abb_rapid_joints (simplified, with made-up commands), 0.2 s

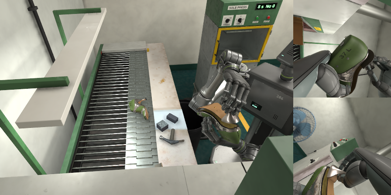R joints 87 8 104 35 -99 -7, 661 52 543, 66 27 -70, 31 75 58, 10, tips 18 43 148, 24 76 149, 4 67 149, -15 66 145, -33 68 130. L joints 42 -3 113 57 -37 97, 652 -3 451, -9 -71 70, -99 16 4, 56, tips 18 -17 148, 25 -89 150, 5 -92 149, -15 -88 145, -33 -87 130. Torso joints 601. Camera 1209 329 1061, -41 -65 -64, -83 56 -4
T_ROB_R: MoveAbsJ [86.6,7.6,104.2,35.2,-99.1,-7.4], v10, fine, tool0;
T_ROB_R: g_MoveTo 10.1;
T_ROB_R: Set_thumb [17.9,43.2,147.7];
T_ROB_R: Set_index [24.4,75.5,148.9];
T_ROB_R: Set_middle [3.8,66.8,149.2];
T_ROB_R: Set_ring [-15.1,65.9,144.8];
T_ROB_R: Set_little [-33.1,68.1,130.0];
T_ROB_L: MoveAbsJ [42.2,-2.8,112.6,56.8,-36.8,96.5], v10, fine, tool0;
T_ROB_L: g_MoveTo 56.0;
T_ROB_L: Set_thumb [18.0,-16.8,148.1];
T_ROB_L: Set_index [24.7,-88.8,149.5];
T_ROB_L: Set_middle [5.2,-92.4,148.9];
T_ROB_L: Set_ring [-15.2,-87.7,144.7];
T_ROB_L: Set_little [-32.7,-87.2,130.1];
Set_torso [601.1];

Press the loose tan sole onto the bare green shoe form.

T_ROB_R: MoveAbsJ [86.7,5.7,103.8,30.8,-101.3,-5.3], v100, fine, tool0;
T_ROB_R: g_MoveTo 0.0;
T_ROB_R: Set_thumb [21.6,72.3,135.6];
T_ROB_R: Set_index [23.6,54.7,140.9];
T_ROB_R: Set_middle [4.9,57.9,145.2];
T_ROB_R: Set_ring [-15.1,65.8,144.8];
T_ROB_R: Set_little [-33.1,68.1,130.1];
T_ROB_L: MoveAbsJ [42.4,-2.7,112.7,56.6,-37.1,96.7], v10, fine, tool0;
T_ROB_L: g_MoveTo 41.2;
T_ROB_L: Set_thumb [21.0,-51.7,140.5];
T_ROB_L: Set_index [24.0,-68.2,145.2];
T_ROB_L: Set_middle [5.4,-80.4,145.6];
T_ROB_L: Set_ring [-14.8,-85.7,144.4];
T_ROB_L: Set_little [-32.6,-87.1,130.1];
